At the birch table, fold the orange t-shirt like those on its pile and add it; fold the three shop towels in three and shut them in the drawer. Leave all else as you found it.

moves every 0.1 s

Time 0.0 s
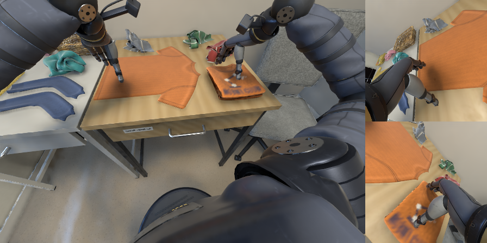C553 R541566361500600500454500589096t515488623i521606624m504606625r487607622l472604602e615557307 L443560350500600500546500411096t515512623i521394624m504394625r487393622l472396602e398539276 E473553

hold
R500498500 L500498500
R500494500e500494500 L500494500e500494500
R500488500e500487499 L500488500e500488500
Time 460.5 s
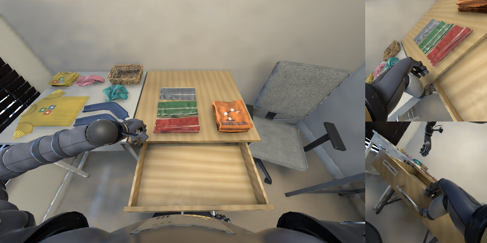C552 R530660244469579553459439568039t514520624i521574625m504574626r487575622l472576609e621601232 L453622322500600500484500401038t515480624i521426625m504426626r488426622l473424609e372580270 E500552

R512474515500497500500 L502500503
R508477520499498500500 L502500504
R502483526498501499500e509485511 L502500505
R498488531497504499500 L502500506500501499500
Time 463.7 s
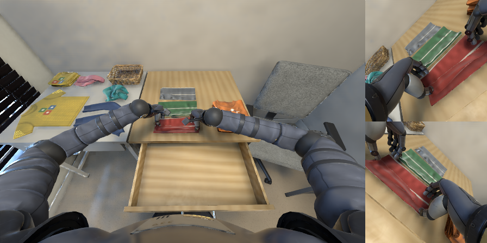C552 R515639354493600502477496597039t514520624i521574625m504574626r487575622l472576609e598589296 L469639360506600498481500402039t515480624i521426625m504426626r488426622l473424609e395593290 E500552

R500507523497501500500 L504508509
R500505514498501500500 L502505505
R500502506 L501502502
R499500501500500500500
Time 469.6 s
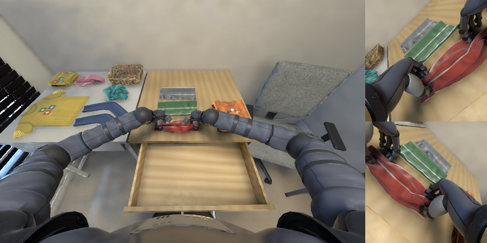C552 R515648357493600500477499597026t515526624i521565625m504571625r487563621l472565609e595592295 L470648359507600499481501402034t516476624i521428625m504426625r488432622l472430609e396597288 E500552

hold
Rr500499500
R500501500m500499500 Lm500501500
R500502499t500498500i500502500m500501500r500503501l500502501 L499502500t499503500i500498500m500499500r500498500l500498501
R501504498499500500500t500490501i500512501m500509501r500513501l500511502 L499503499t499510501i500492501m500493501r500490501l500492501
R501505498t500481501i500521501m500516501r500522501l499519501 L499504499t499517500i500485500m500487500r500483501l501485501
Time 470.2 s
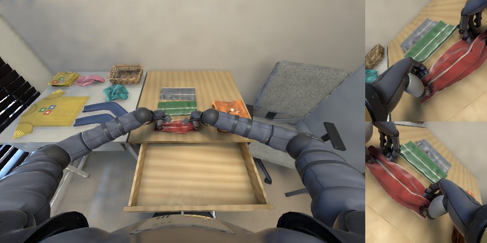C552 R515648357493600499477499597036t515521625i521570626m504574625r487570622l472572611e595593296 L470648359507600499481501402041t515479624i521424626m504423625r488426622l472425610e396597288 E500552

Rt500481501i500521500m500517501l500522498 Lt499518500i500485500m500486500l501484499
Rt499484499i500518498m500515500r500516499l501515497 Lt500516500m500489500r500488499
Rt499489499i500512498m499511500r500514498 Lt500512500m500493500l500494498
Rt499492498i500505499m499509500r500512498 Lt499510500m500495500
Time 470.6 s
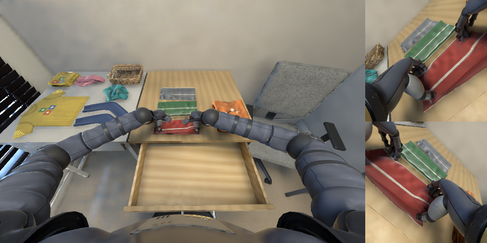C552 R515648357493600500477499597071t515504624i521592625m504587624r487591621l472590609e595593295 L470648359507600499481501402070t516495625i521411626m504410625r488411622l473412610e396597288 E500552

Rt499494499i500499501m499509501 Lt499507499
Ri500496501r500499500
Rt499498500r500496501 Lt499495500i500501500m500502500r500504500l500502500
R501503500t500504501m500500501r500490501l500495501 Lt499486501i500505500m500505500
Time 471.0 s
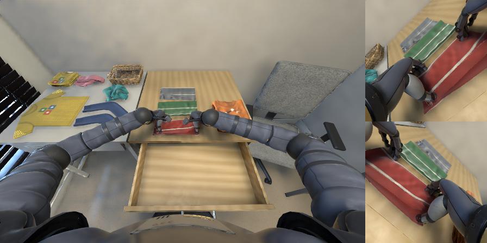C552 R515648357493600500477499597072t515502624i521589626m504589624r487592621l472590609e595593295 L470648359507600499481500402072t516497624i521412626m504409625r488413622l473414610e396597288 E500552

Rt500510501i500496500m500497501r500491501 L500502500t500478500i500509500m500507500
Rt500514500i500494500m500496500 Lt500479499i500508500m500506500r500502500l499499499
Rm500495500r500497500 Lt500487499i500506500m500505500r500505500l499501499
Ri500496500m500494500r500496500l500497500 Li500506499m500507500r500509500l499505498
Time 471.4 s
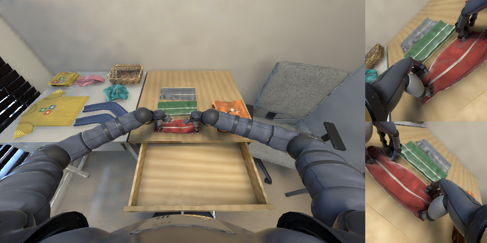C552 R515648357493600499477499597056t515514624i521584626m504587625r487584622l472586610e596593295 L470648359507600499481500402046t516479624i521421626m504416625r488418622l474419611e396597288 E500552

R500502500t500503500i500497500m500494501r500494500l500494500 L499502501m500507500r500510500l499506498
Rt500501500i500497500m500494501r500494500l500494500 Lt499499500l499505498
Rm500495500r500495500l500496500 Lt499500500i500501500m500503500r500505500l499503499
R501503500i500498500m500496500r500496500l500497500 Lm500502500r500503500l500503500
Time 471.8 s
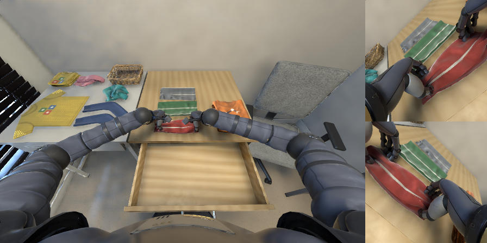C552 R515648357493600499477499597050t515516624i521581626m504582625r487577622l472579610e596593295 L470648359507600499481500402041t516479624i521425625m504422625r488427622l472425609e396597288 E500552

Rm500496500l500497500 Lt499501500m500502500r500503500
Rr500498500
Rr500498500l500498500 Ll500501500
Ri500499500m500497500
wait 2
R500500500500500500500r500499500l500499500 L500500500
hold
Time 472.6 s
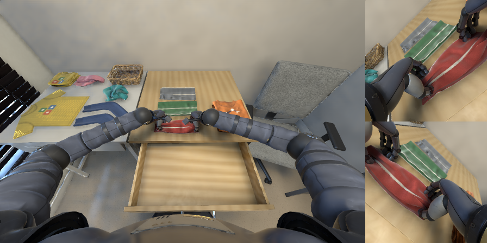C552 R515648357493600500477499597048t515516624i521579626m504578625r487573622l472575610e596592295 L470648359507600499481500402040t516480624i521425625m504424625r488429622l472427609e396597288 E500552

Lr500501500
Rm500499500
hold
R500501500t500499500i500501500m500500501r500501500l500501500 Lt499503501i500499501m500499500r500498500l500499500
R500502500499500500500t499492501i500508501m500508501r500510501l500509500 L500502500t499512502i500490502m500490501r500487502l499489500
Rt500483501i500516501m500517501r500521501l500518498 Lt499523501i500479501m500480501r500478501l500478498
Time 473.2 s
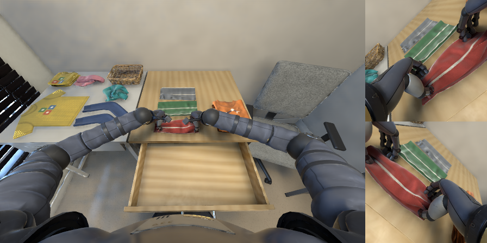C552 R515648357493600499477499597051t515514625i521581626m504578625r487575622l472577610e596593295 L470648359507600499481501402046t515482625i521422626m504421626r488426622l472424610e396597288 E500552

Rt500481500i500518499m500520500l501519496 Lt500525499i500477499m500478500r500473499l500477496
R500503500t500486499i500513499m500518500r500516499 Lt500522498m500485499r500481498l501486496
Rt500490498i500506499m500513499 Lt499515497i500494499l500493497
Rt500493498m499511499r500505499 Lt499510497
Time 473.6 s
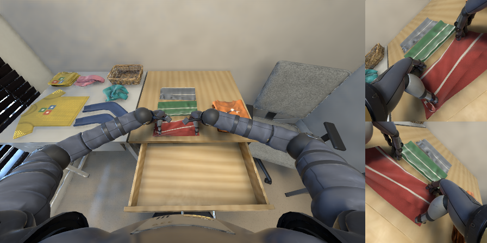C552 R515648357493600499477499597089t515495625i521599626m505598625r487597622l473596606e596593295 L470648359507600499481500402095t516509624i521399625m504400625r488399622l472401605e396597288 E500552

Rt500498500i500499500l500501500
Rt500501501 Lt499503499
Rt500503501m499502501 Lt499501500
Rt500505501i500499500m500499501r500496500l500498501 Lt499499500
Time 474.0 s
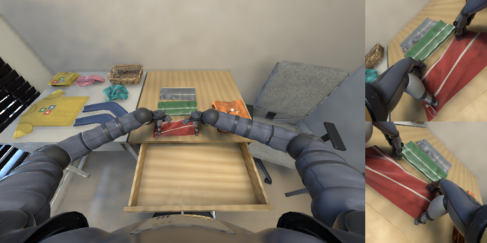C552 R515648357493600499477499597092t515493625i521599625m504603624r487599622l473597606e596593295 L470648359507600499481500402096t515513623i521399625m504399625r488399621l472400605e396597288 E500552

R501501500499501499500t500510501i500496501m500495501 Lt499498501
Rt500515502i500493502m500493501 L499499501t499497501
Rt500515501i500493501
Rt500507500i500496500r500498500 L500500500t498496501
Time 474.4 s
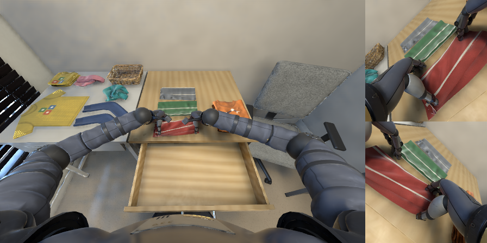C552 R515648357493600499478499597073t515507626i521593627m505599625r487595622l473595607e596593295 L470648359507600499481500402096t515511624i521399625m504399625r488399621l472400605e396597288 E500552

Rt500500499i500500499l500499500
Rt500496499i500501499r500497500l500498501 Lt499497501
R500502500t500495499m499497500r500497500l500497501
Rm499496500r500496500
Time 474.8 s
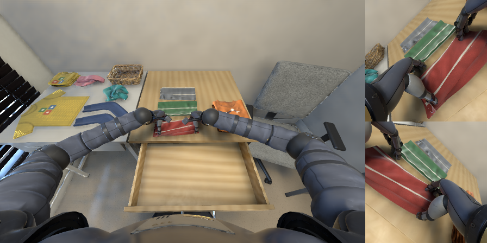C552 R515648357493600499478499597073t515507625i521592626m505598625r487592622l473593608e595593295 L470648359507600499481500402094t515508624i521399625m504399625r488399621l472400605e396597288 E500552

Rt500497500l500498501 Lt499498501
Rt500498500r500497500l500498501
Rt500498500
Lt500498501
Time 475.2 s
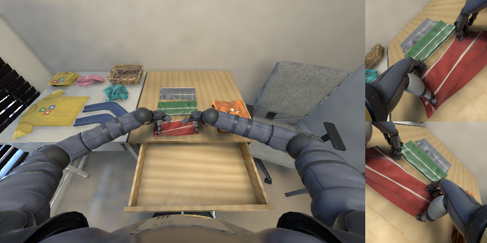C552 R515648357493600499478499597076t515504625i521592626m504596625r488589622l473590609e595593295 L470648359507600499481500402094t514508624i521399625m504399625r488399621l472400605e396597288 E500552

hold
Rt500499499
hold
Rt500499500
Rm500497500
R501501500 L500500501
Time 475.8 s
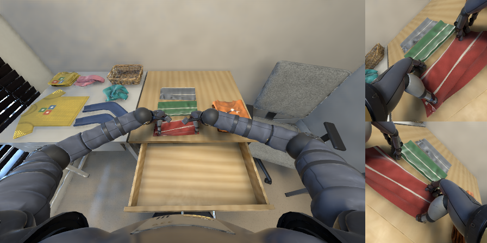C552 R515648357494600499478499598077t515502625i521592626m504596625r488588622l473590609e595593295 L470648359507600499481500402093t514507624i521399625m504399625r488399621l472400605e396597288 E500552

R501499500 L500498500t501499500
R500496500 L500495499500501500500
R500493500499500501500t500494500i500505500m500503501r500510500l499508497 L500492499
R500491500i500506499m500505500r500511500l499509496 L501491499t500501500
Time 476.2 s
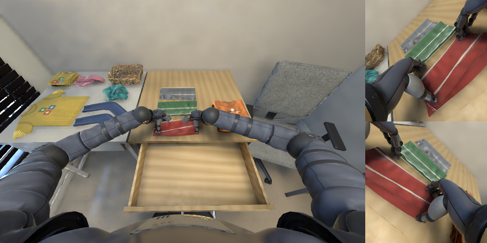C552 R515646357493600498478500598079t515500625i521593626m504595625r487590622l472592608e596592295 L470646358507600499480500402092t515506625i521399625m504399625r488399621l472400605e395596288 E500552

R500491500t500495499 L501491498
R500493501i500502500 L501493499500501500500t500501500
R500497501500499500500t500499500
hold
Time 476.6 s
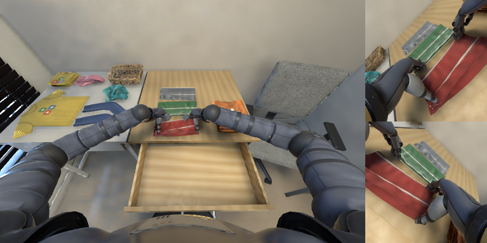C552 R515643357493600498477500597088t515495624i521598625m504599625r487599622l472595607e596591296 L470643358507600499479500402093t515507625i521399625m504399625r488399621l472400605e395595288 E500552

hold
hold
R500496501t500501500i500499500m500498500r500499500l500498501 L501496498i500502500m500502500r500502500l500501501
R500493502t500509500i500491500m500489500r500490500l500489502 L502493497t500491500i500510500m500510500r500510500l501508504
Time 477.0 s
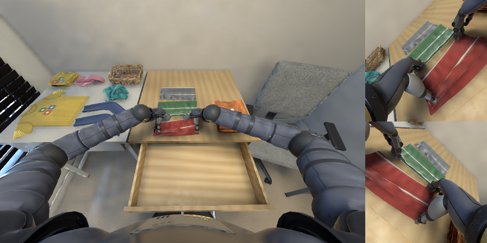C552 R515643357493600498477500597088t515495625i521598626m504599625r487599622l473595607e596590296 L470643358507600499479500402093t515507625i521400625m504399625r488399621l472400605e395595288 E500552

R500494504500499500500t500511500i500489500m500488500r500488500l500488502 L504494497500501499500t500489500i500512500m500512500r500512500l501509504
R499496506t500510499i500490499m500488500r500489500l500489501 L506497495t500490500i500511500m500512500r500512500l500508503
R498497507500499501500t500509499i500490499m500488500r500488500l500488500 L506499494500501499500t500491499i500511500m500512500r500512500l500510502
R498498506t500510500i500488500m500488500r500488500l500488500 L506500494t500490500i500511500m500512500r500512500l500513501
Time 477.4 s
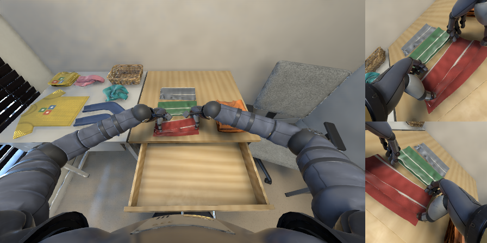C552 R515641360492600498476500597061t515508624i521584625m504583625r488584622l473579609e596589297 L472641356508600499478501402065t515495625i521415626m504415625r488414621l472412609e395595288 E500552

R499499506500499501500t500512500i500487500m500488500r500488500l500489500 L507500494499501500500t500490500i500511500m500512500r500512500l500512500
R499500506t500511500i500488500m500488500r500488500l500495500 L507500494t500489500i500512500m500512500r500512500l500510500
R499500504t500510500i500489500m500490500r500489500l500496500 L505500496500501499500t500490500i500505500m500505500r500505500l500504500
R499500503t500510500i500496500m500495500r500494500 L504500497t500490500i500506500m500505500r500504500l500504500
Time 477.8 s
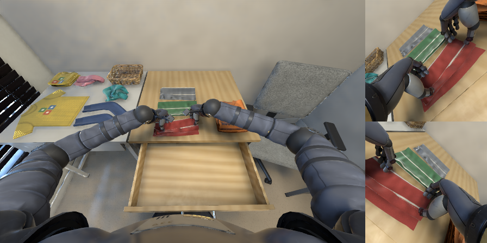C552 R514641362491600497475500597032t515521624i521569625m504568625r487568622l472569609e594589298 L475641353509600498477500403038t515482625i521428626m504429625r488429622l472426610e396596288 E500552

Rt500503500i500496500m500497500r500497500 Lt500497499i500504499r500502500l500503500
Rt500504500 Lt500498500i500503500l500502500
Lt500496499i500503499l500501500
Rt501511497i500495499m500497499 Lt501488498i500505499m500502499
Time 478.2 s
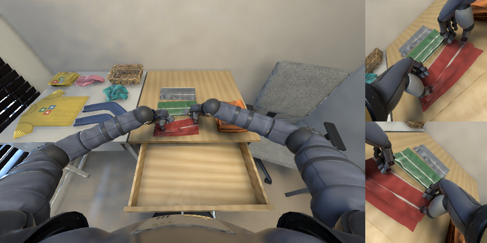C552 R514641363491600498475500597023t515527624i521565625m504565625r488566622l472567609e594589298 L476641353509600498477500403030t515476624i521432625m504431625r488430621l472428609e396596288 E500552

Rt500503500i500499500m500499500 Lt500499500i500499500m499500500
Rt500499500i500501500 Lm500499500
Rm500501501
hold
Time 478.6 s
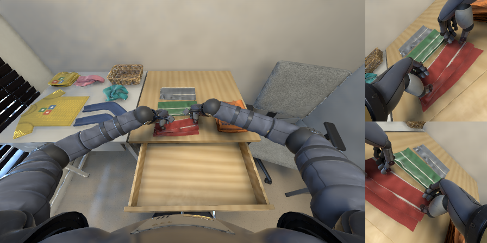C552 R514641363491600498475500597020t515530624i521564625m504564625r488565622l472567609e594589298 L476641353509600498477500403028t515475624i521431625m504431625r488430621l472428609e396596288 E500552

hold
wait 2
L500501501t500495500i500504500m500505500r500505500l500505500
R500501500 L500501503
R499503501 L501502504i500504500l500504500
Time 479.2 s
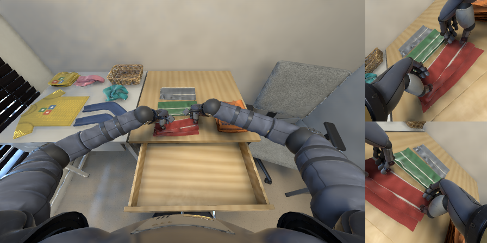C552 R514641363491600498475500597021t515529624i521565625m504565626r488565622l472567609e594589298 L476641354509600498477500403022t515472624i521434625m504434625r488434622l472432609e396596288 E500552

R499504501 L501503506t500496499
R500504500 L501504507500499501500t500499500m500501500
R500504500 L501504506t500495499i500503499m500502499
R500505500 L501505504t500502500i501500500m499500500
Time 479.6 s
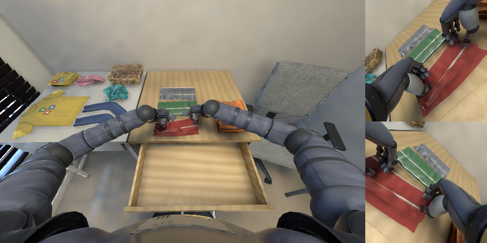C552 R514643363491600498475500597021t515529624i521565625m504565626r488565622l472567609e594590298 L476643356508600498477500403017t515468624i521436625m504436625r488435621l472433609e398597289 E500552

R500506500 L500506502t500502500
R500507500 L500507501t500503501i500499501
R500507500 L500507500
R500506500 L500506500m501500500
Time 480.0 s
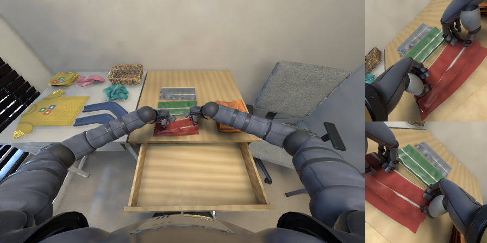C552 R514646363491600497475500597021t515529624i521565625m504565626r488565622l472567609e593591297 L476646357508600498477500403019t515470624i521436626m503436625r488435621l472433609e399598289 E500552

R500504500 L500505500
R500502500
hold
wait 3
R500501500 L500501500
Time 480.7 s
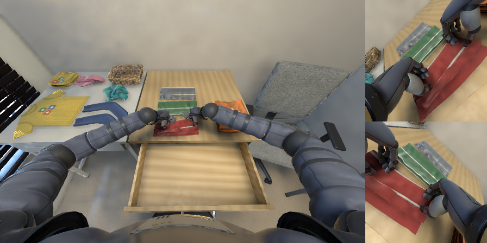C552 R514647363491600498475500597021t515529624i521565625m504565626r488565622l472567609e593592297 L476647357508600498477500403019t515470625i521436626m504436625r488435621l472433609e399598289 E500552

R500502500
R500502500 L500502499
R500502500
L500501500m499500500
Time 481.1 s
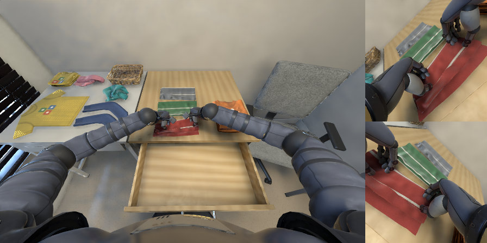C552 R514648363491600498475500597021t515529624i521565625m504564625r488565622l472567609e593592297 L476648357508600498477500403019t515470625i521436626m504436625r488435621l472433609e399599289 E500552

Rm499501500
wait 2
R501501498t500491501i500509501m500511500r500509500l500509500 L499501499t500508500i500491500m500491501r500492500l500492500
R501501497t500482500i500517500m500522499r500517500l500514500 L499501498t500516500i500480499m500481500r500489500l500485500
R501501497t500476500i500524500m500533498r500524500l500520500 Lt500523500i500469498m501475500r500482501l499481500
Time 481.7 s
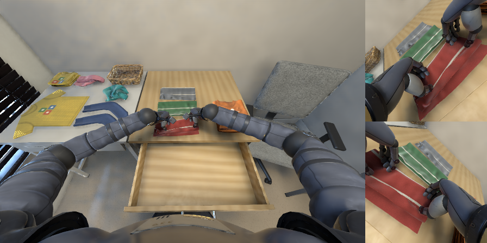C552 R514648363491600498475500597037t515521624i521573626m504573624r487574622l472575610e593592297 L476648357508600498477500403034t515478625i521428626m504429625r488429622l472425610e399599289 E500552

R501501498t500468499i500526500m501539497r500521501l500521497e503497500 L500501499t500526500i500463496m501468499r500478501l500481498
R501501498t501472498i500520500m501536495r500521499l501518494 L500501499t500521500i499468495m501463495l501484496
R501501497t500474494m501528495r500515499l500513494 L499501498t500519498i500488499m501469494r500483499l501489496
R501501497t500491497i500505499r500510498 L499500498t500508499i500504502m500493499r500489499l500492496
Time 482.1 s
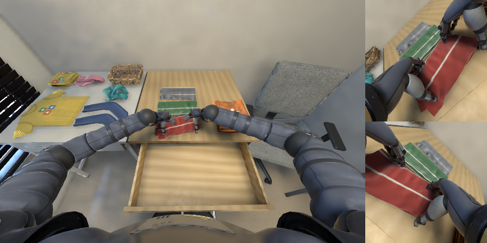C552 R515648361491600498475500597096t516486622i521601626m505618620r487602622l473598606e594592296 L476648356508600498477500403096t515506625i521388621m505386621r488406623l472403606e398599288 E500552

R501500497t499502500m500504499r500504500 L500499498t500502500i500510504m499510504
R501499497t499507503i500502500m499488505r500501500 L500500498t500497501i500508503m499509505r500500499l500499500
R501500497m499483506r500499500 L500500498t500492502i500507502m500506503r500503500l500501500
R500500497m499485505 L499500498t500488502i500507502m500503501
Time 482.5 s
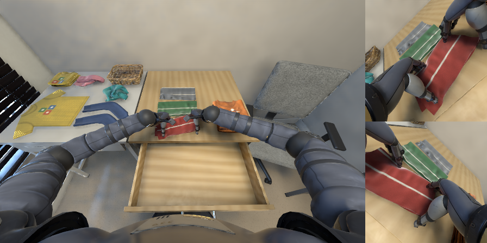C552 R515648360491600498475500597096t515489623i521603625m504612623r487605621l472601604e595592296 L476648355508600498477500403094t515506625i521400626m504394625r488401621l472402605e398599288 E500552

R500500496m500490503r500499500 L499500498t500485502i500508501m500505500
R501500496m500493501 L500500498t500487501i500507501m500504500l500499500
R501501496m500494501 L500500498t500493500i500504500r500501500
R501501497m500495501 L500500498t500500499r500502500l500501501
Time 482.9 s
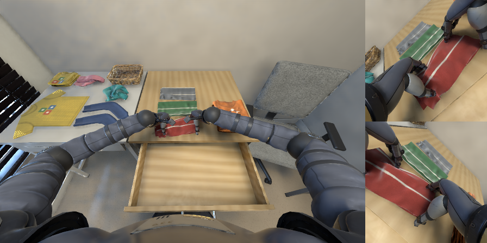C552 R515648358491600498475500597096t515490624i521602625m504604625r487604621l472601604e596592295 L475648354508600498477500403073t515491627i521408627m504399626r488402622l472401605e397599287 E500552

R501501497 L500500498t500505499i500499499l500503501
R501501496 L499501497t500506499i500498499r500503500l500503501
R501501496 Lt500505499l500502501
R501502497 L500500498t500504500r500502500e498497501
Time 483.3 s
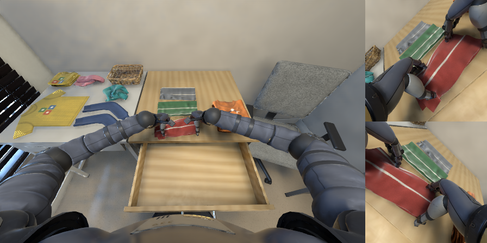C552 R516648357491600498475500597096t515490624i521602625m504602626r487604621l472601604e597592295 L475648353508600498477500403079t515496625i521406626m504399626r488405622l472404607e397599287 E500552

R501502497m500498500 L500500498t500503500
R501501496 L499500498r500501500
R501501496m500498500 L499500498t500502499l500501500
R501501496m500499500 Li500499500
